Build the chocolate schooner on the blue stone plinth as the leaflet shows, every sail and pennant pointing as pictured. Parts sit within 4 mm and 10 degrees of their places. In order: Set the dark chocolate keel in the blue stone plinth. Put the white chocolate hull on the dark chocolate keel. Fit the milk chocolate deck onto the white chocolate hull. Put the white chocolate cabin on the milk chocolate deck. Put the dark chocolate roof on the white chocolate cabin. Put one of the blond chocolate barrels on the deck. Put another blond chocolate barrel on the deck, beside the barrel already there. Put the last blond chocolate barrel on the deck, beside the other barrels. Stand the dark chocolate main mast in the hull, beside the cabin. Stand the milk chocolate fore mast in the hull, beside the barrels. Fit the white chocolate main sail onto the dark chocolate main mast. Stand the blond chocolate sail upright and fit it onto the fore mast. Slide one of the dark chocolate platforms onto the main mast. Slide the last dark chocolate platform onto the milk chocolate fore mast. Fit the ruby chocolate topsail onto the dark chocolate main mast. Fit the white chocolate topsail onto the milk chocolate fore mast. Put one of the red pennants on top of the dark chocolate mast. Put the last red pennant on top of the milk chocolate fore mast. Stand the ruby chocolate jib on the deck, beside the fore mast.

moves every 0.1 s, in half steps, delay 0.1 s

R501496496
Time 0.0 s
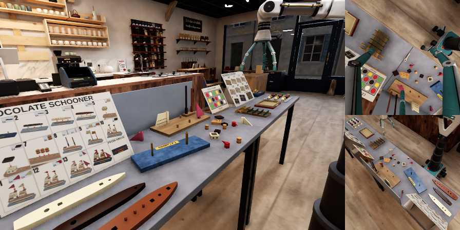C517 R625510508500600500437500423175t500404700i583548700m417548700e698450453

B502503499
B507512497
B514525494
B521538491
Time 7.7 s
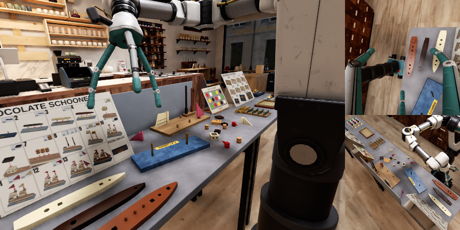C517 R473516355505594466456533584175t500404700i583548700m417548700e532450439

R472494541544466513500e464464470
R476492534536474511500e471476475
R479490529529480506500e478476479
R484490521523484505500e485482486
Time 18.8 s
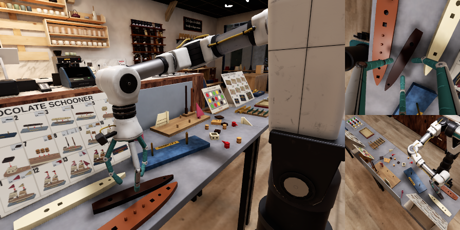C517 R467581364500600500451500587062t500463699i532518699m468519699e523490430

R504538505
R502536501
R501530498
hold
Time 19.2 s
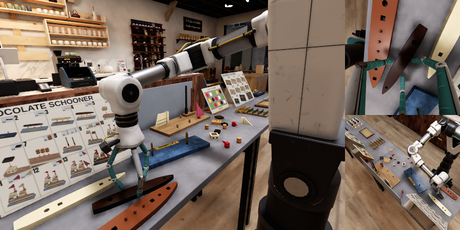C517 R468587365500600500450500586062t500463699i532518699m468519699e524493430

R501508498
hold
hold
hold
R499498497
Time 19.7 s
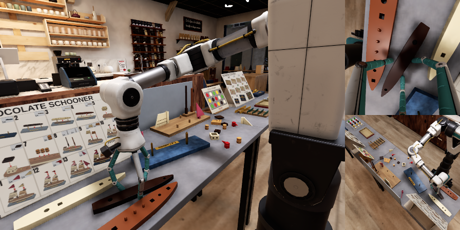C517 R468588365500600500450500587062t500463699i532518699m468519699e524494430

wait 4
Rt500502500i498499500m501499500
Rt500505500i496498500m504497500
hold
Rt500505500i496498500m504498500
Rt500505500i496498500m504498500
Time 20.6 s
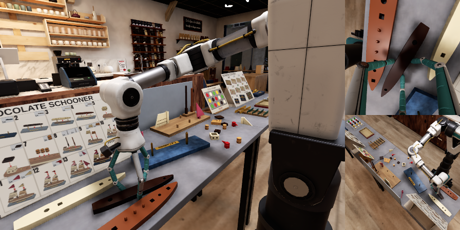C517 R468588365500600500450500587052t500468700i528517699m472517699e524494430

Rt500501500i496498500m504498500
Rt500503499
Rt500507498i493494498m507494498
Rt500512497i489491497m511491497
Rt500512497
Rt500514497i490491497m510491497
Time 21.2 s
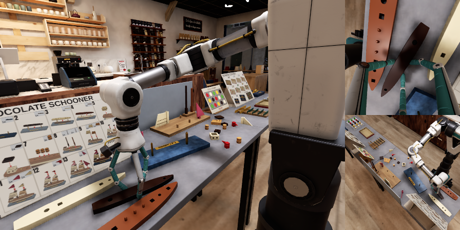C517 R468588365500600500450500587044t500469699i523515699m477515699e524494430

R499488497t500513497i492491497m508491497
R499478497
R499464497t500512498i494490498m507490498
R501456498
R501456498i494490498m506490498
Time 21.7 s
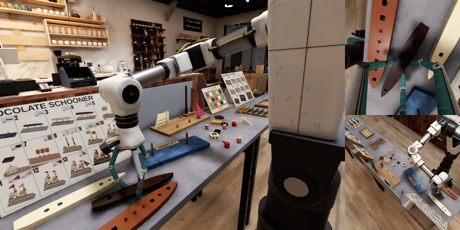C517 R468584365500600500450500587043t500469699i522515699m478515699e524491430

R502464497
R499478497i495490497m505490497
hold
hold
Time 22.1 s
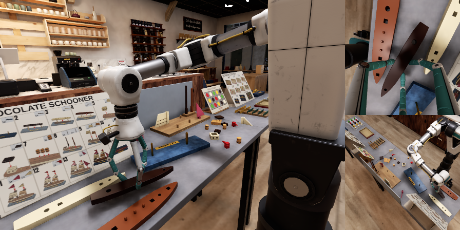C517 R468579365500600500450500587043t500468700i523513698m478514698e524489431

Rt500514497i496491498m504490498
hold
R502496497
R501486498500504500500m503490498
R503474499500512500500
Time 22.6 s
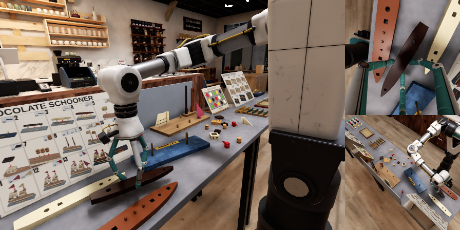C517 R468579365500600500450500587043t500468700i523513698m478513698e524489431

R507458511500530500500
R516444524500550500500
R524438541500572500500e544484539
R531440555500586500500i497490498
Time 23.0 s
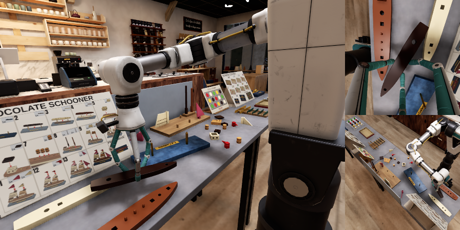C517 R470571368500600500473500596044t500468700i523513698m477513698e527485435

R535448560500594500500
R535454560500596500500
R534460555500596500500
R531466552501596498500
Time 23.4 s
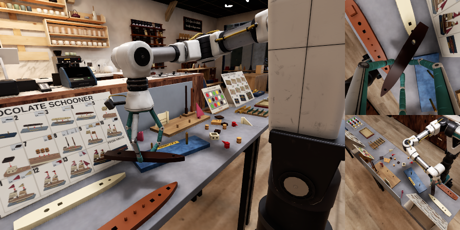C517 R476563379500600500529501596044t500468700i523513698m477513698e538484443

R531472552501598498500
R529474551501598498500
R531478552500598500500
R530482550500596500500
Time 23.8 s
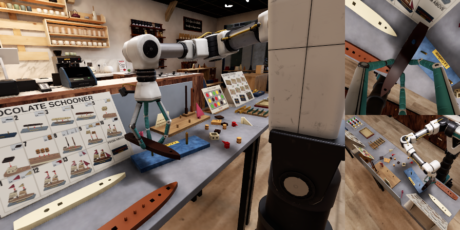C517 R481558388500600500577500564044t500468700i523513698m477513698e547483448

R530486550500596500500
R532488551501596498500
R532492554501598498500
R533494556501598498500
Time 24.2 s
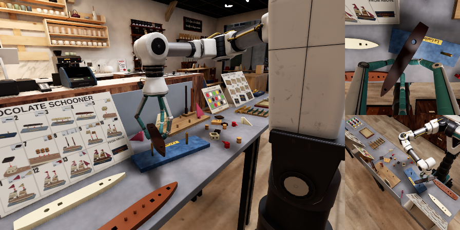C517 R486557398500600499599500513044t500468700i523513698m477513698e557483451

R534498559500596500500
R535500560500596500500e569496518
R538506564500594500500
R539512565501592498500
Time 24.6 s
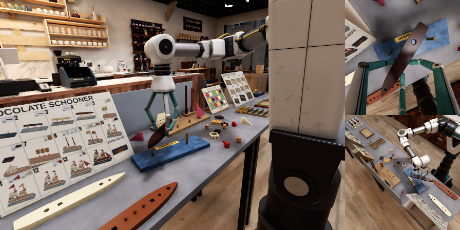C517 R493557410500600499587500451044t500468700i523513698m477513698e569483454

R536516563501582498500
R532518554503568499500
R522522540502552501500
R516526524502538501500
